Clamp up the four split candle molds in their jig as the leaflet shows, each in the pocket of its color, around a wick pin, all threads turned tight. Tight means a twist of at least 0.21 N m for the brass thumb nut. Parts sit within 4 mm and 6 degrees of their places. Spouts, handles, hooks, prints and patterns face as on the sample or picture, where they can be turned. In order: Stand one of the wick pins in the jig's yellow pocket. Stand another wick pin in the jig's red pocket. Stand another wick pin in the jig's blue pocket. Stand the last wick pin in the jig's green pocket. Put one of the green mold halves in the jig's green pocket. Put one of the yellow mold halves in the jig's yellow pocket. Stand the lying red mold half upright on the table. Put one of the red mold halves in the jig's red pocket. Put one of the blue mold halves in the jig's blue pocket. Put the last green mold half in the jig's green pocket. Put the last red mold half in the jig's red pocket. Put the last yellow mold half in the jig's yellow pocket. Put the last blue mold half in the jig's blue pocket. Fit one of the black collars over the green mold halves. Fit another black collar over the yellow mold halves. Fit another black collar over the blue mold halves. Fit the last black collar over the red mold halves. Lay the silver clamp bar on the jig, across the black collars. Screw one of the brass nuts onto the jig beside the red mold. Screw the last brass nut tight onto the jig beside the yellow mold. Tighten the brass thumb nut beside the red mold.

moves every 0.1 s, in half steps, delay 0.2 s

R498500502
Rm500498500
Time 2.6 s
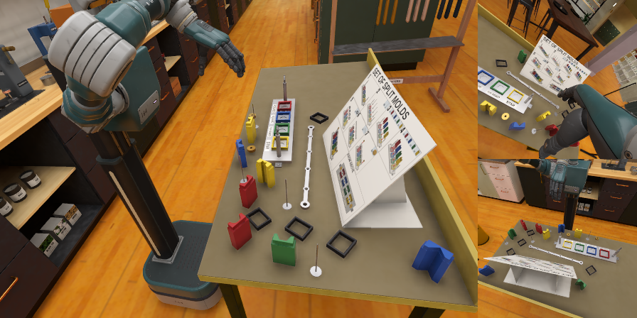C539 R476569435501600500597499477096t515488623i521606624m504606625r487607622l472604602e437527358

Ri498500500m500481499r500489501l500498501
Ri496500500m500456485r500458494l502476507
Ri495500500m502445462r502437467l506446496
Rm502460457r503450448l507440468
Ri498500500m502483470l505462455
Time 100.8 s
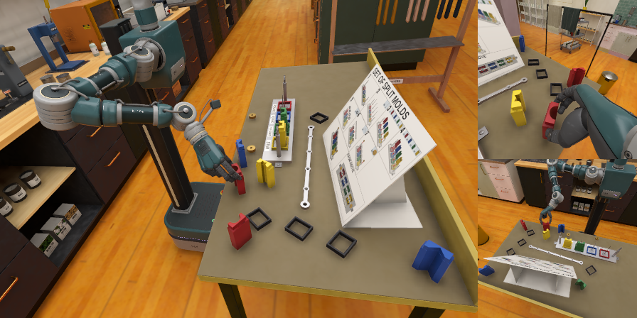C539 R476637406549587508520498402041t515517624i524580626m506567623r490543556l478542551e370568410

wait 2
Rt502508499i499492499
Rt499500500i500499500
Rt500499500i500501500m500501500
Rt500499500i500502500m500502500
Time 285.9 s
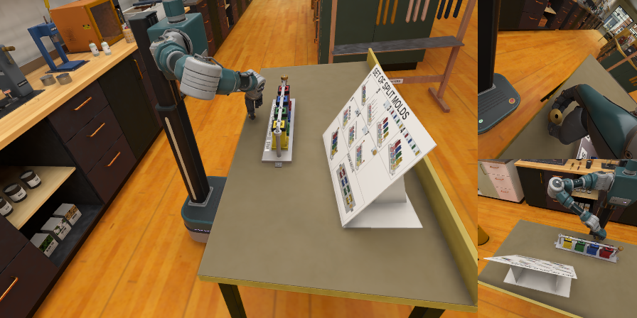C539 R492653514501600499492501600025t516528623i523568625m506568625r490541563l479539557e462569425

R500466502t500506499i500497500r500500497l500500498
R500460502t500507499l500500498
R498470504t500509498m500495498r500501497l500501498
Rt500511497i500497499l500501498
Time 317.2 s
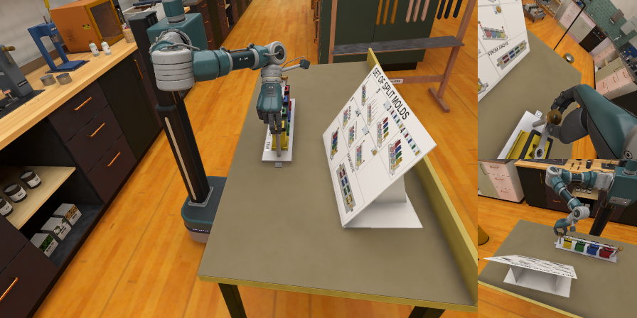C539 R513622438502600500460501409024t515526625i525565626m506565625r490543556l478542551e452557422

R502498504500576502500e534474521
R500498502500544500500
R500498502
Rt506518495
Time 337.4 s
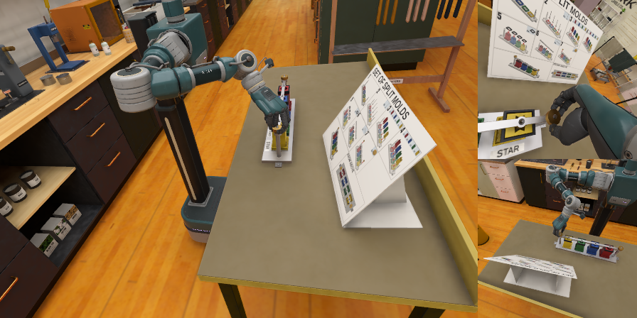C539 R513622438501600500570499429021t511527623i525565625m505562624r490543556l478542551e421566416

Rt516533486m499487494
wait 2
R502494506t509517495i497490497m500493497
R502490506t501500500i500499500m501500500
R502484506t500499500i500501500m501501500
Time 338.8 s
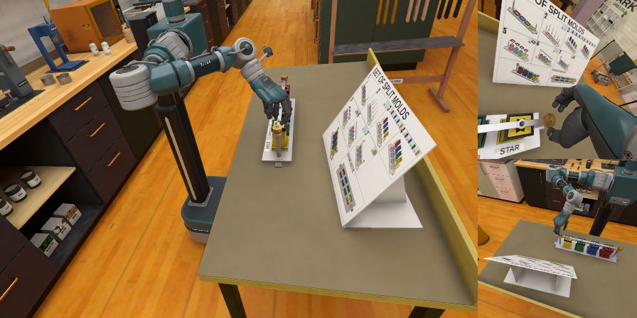C539 R514612442501600500578499437040t514519624i524575625m506574625r490541560l479539554e421564416

R515486591500418500500t501500501r500500502l501500502e504488502
R517492593500416500500r500500502
R517496593500416500500r500499503l500500502
R517498595502414500500r500499501
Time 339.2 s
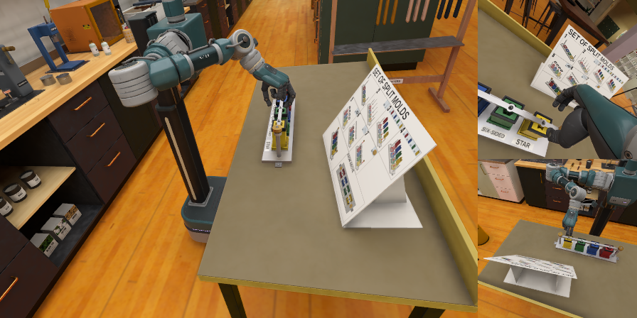C539 R517609459500600499599499487041t515518624i524575625m506575625r490541564l479539558e423561416

R515498595502414500500r500499501
R515498595502416498500e557478510
R515498595502416498500e567476513
R517500595502416500500
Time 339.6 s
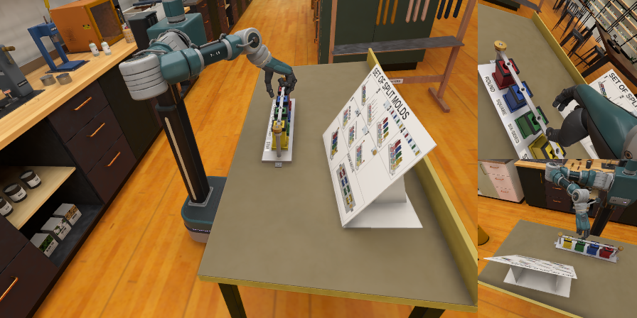C539 R521609478500600499590500544041t515519625i524575625m506575625r490540566l478539559e433558417

R517500593502416500500
R517502595502416500500
R515500595500416500500
R515500595500414500500e612508550
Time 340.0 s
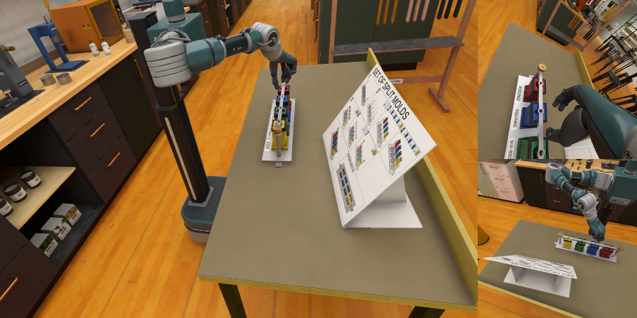C539 R524609496501600500551500586041t515519625i524575625m506575625r490540566l478539559e451555422

R515500593500414500500e611508560
R515502593502416500500e612514572
R515504593502416500500e611518584
R515508593500416498500
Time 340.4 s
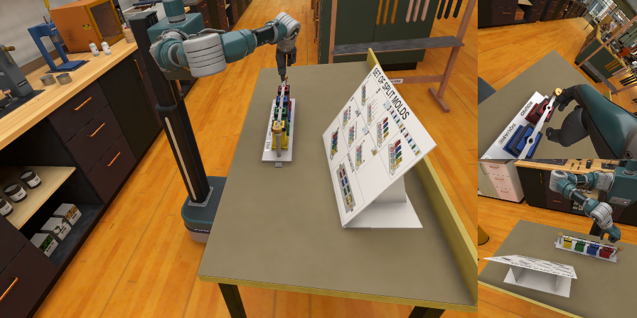C539 R528609517500600500487500599041t515519625i524575625m506575625r490540566l478539559e474556434

R515516591500418498500
R512528579500430500500
R509540564500444500500e563528587
R505542536500466498500e534522552
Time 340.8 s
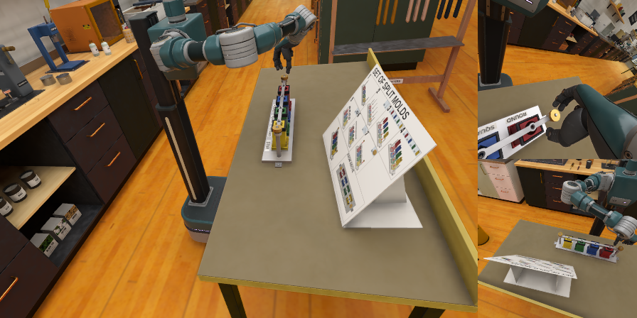C539 R530612533500600500443500582041t515519625i524575625m506575625r490540566l478539559e493561454

R501538516e514520521
R500532502500498500500e504516506
R498528502500500500500e502518502
R498518502e502510502
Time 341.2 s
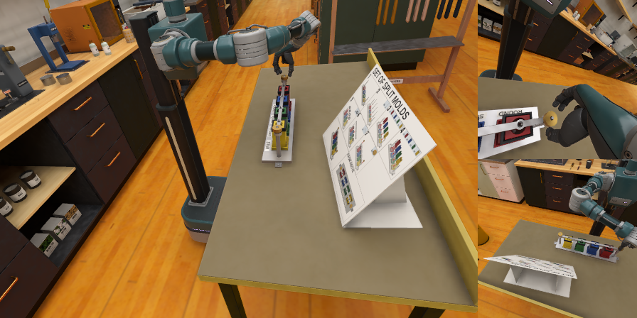C539 R531620537501600500431501572041t515519625i524575625m506575625r490540566l478539559e498565461

hold
hold
hold
R498500502500506500500t500506500i500495500m500495500
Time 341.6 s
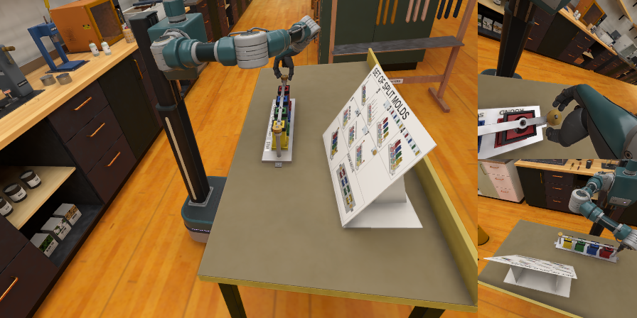C539 R531623537501600500431501572041t515519625i524575625m506575625r490540566l478539559e498566461

R500500502500514500500t500512500i500489500m500489500
R500500502500524500500t500513500i500488500m500488500
R498498502500536500500t500503499i500499500m500499500
R498500502500552500500t502512496i499496498m499497498r500501498l501501499e475486462
R498500502500570500500t504523492i498491497m499491496r500500497l501501497
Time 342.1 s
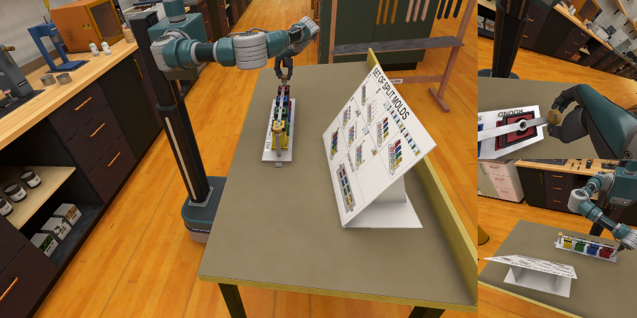C539 R531623537500600500443501582026t514526625i525567626m507567626r490540566l478539559e496566457

R498498502498590500500t505528490i498488496m499487495r500500497
R496498504500604498500t506526491i498487496r500500497l501500498e454444453
R496498504500598498500t507527491i497485496m500487495r500500497l500500498
R498496504502584500500i497486496r500500497l500500498e470406498
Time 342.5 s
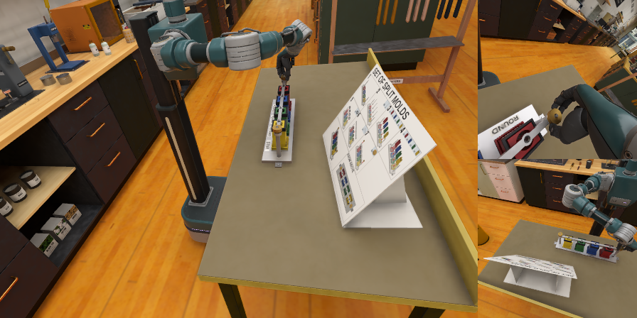C539 R532623537500600499487501599023t512528624i524567625m506566625r490540563l479540556e488559448

R500498506500574500500t508527490r500500497l500500498
R500498504500564500500r500501497l500501498e486380551
R500498504500554500500
R500498504500544500500t509528490r500501498l500501498e491414561
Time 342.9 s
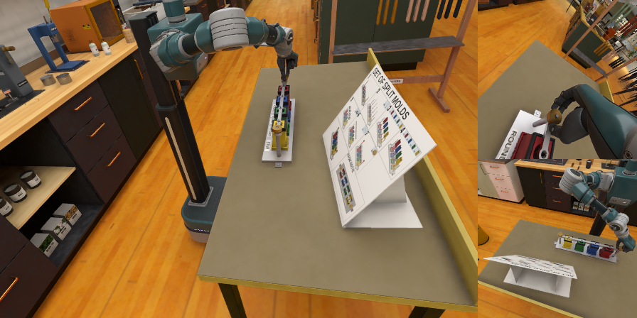C539 R531623537501600499547500588023t512528624i524566625m506566625r490540559l479540553e484538452

R500498504500528500500
hold
Rr499501499l500501499
hold
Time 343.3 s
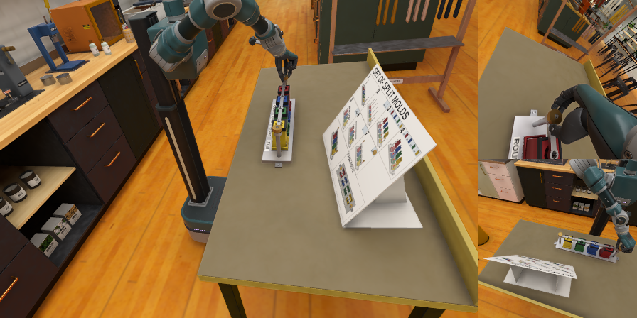C539 R531623536500600499564500577023t512528624i524566625m506566625r490541557l478541552e482527460

hold
R498498504500520500500t510533487i497485495m499485494r500501499e502504498
R498500504500538500500t511534486i497484495e505518488
R500498504500548500500m500485493
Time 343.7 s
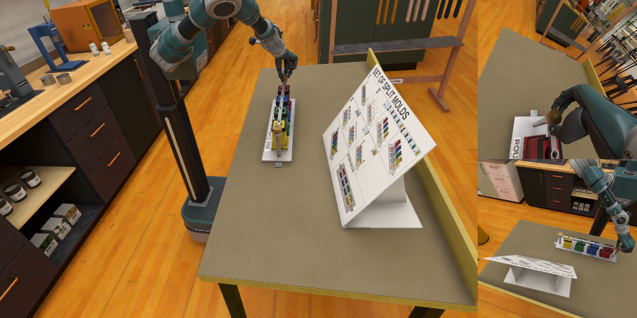C539 R531623536500600499567500575023t512528624i524566625m506566625r490542556l478542551e482527460

R500498502500538498500t510534485
R500498504
R500498504500508500500i497483494
hold
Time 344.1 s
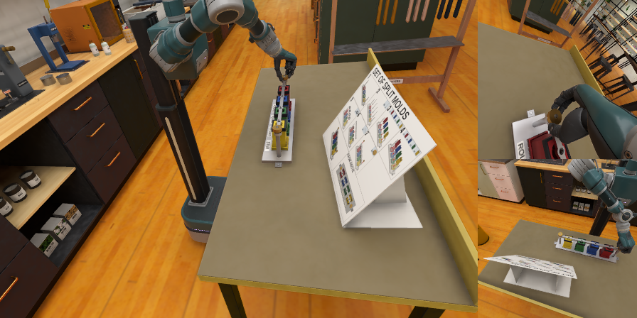C539 R531623536501600500582499557023t514528624i524566625m506566625r490543556l478542551e484531457

hold
R500498504498532500500
R500498504500558500500
R500498504500550498500
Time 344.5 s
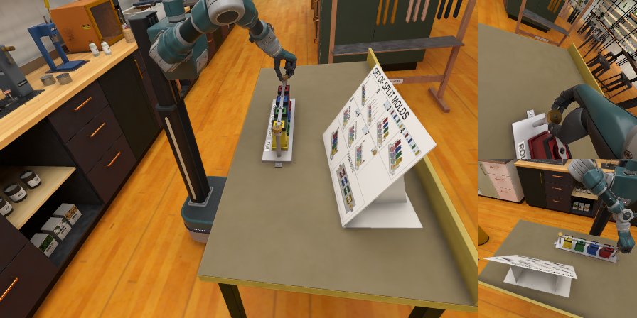C539 R531623536500600499586500551023t515528624i524566625m506566625r490543556l478542551e484531458

hold
hold
hold
R500498504500532500500e512496525
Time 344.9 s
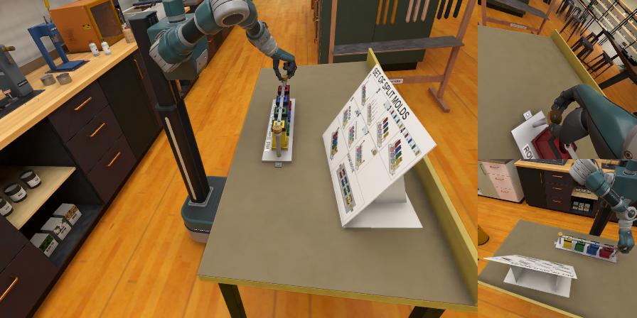C539 R531623537501600500595499532023t513528624i524566625m507566625r490543556l478542551e486533460

R500498504500558500500
R500498504500550500500
R502498502500524500500
Rt513534485m499484493
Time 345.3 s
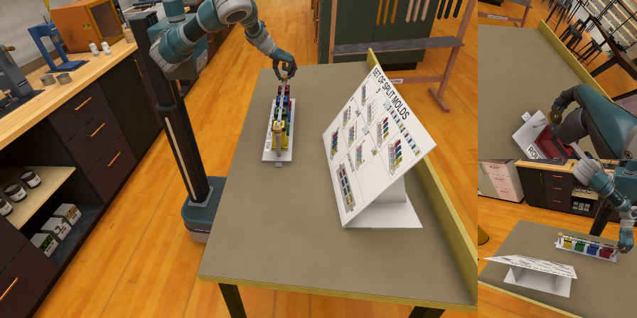C539 R531623537501600500600499507022t511528624i524565625m507566625r490543556l478542551e489532465

hold
hold
R502498502498510502500
R502498502498520502500e506492520
